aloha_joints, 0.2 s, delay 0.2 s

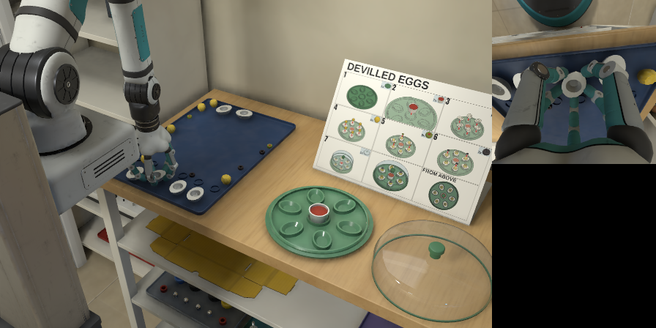R joints -17 47 131 0 2 -14, 385 100 27, 0 0 -100, 86 50 0, 39, tips 0 -29 147, 30 -10 146, 14 20 147, -17 24 146, -26 -9 146. Torso joints 863. Base. Camera -402 -757 867, 66 47 -58, 56 -83 -4
[-0.297, 0.823, 2.286, 0.007, 0.031, -0.237, 0.24, 0.000, -0.029, 0.147, 0.030, -0.010, 0.146, 0.014, 0.020, 0.147, -0.017, 0.024, 0.146, -0.026, -0.009, 0.146, 0.863, 0.000, 0.000, 0.000]

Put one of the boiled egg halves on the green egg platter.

[-0.145, 0.690, 2.362, 0.014, 0.086, -0.395, 0.15, 0.000, -0.025, 0.146, 0.026, -0.009, 0.145, 0.012, 0.015, 0.145, -0.015, 0.021, 0.145, -0.024, -0.008, 0.145, 0.863, 0.000, 0.000, 0.000]
